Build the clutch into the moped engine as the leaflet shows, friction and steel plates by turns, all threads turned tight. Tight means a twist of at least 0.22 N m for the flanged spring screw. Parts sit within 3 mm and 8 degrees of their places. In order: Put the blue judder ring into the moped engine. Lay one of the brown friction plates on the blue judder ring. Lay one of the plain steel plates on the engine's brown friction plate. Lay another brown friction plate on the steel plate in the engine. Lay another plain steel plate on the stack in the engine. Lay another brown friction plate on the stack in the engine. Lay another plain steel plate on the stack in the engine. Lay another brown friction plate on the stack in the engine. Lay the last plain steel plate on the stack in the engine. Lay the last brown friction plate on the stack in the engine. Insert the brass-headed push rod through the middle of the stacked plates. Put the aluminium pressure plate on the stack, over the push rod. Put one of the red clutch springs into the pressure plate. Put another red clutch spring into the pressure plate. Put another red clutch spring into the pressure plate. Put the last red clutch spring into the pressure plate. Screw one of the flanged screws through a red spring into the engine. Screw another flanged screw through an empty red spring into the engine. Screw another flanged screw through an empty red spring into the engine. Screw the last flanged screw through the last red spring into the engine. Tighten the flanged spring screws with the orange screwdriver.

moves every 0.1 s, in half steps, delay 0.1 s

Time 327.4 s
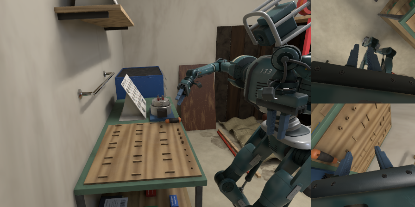C518 R534592532448558437492423436055e621552613 L587571380500600500456500590021e645547345

R530498434480478555500
R521502454481490554500
R513510475487504551500e488492503
R503516498494516548500
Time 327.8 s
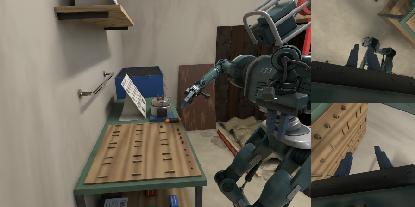C518 R539592521437527427529421446055e622552613 L587571380500600500456500590021e645546345

R494528520502526546500
R489536540512534542500
R488546557523540537500
R489554570533544534500
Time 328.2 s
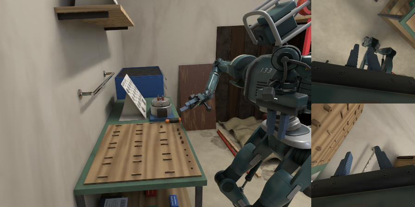C518 R538600529417509446537437432055e614552613 L587571380500600500456500590021e645546345

R492556578541544529500
R497556582550544523500e459522487
R504556582556544519500e465528489
R510552581561540514500e471532487
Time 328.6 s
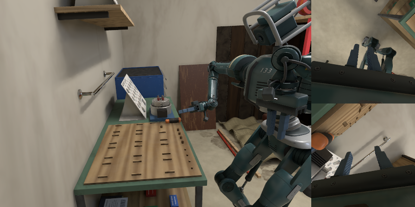C518 R537611543404506473523466409055e607555611 L587571380500600500456500590021e645546345

R512544573560534510500e482530490
R507526542539522506500
R502510515
hold
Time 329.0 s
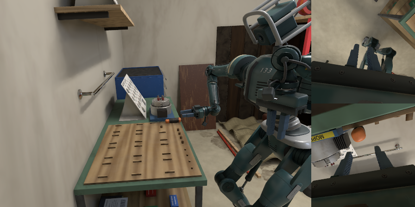C518 R540619555400505496504500400055e603561609 L587571380500600500456500590021e645546345

hold
R487514498
R476530499
R467538497499498498500
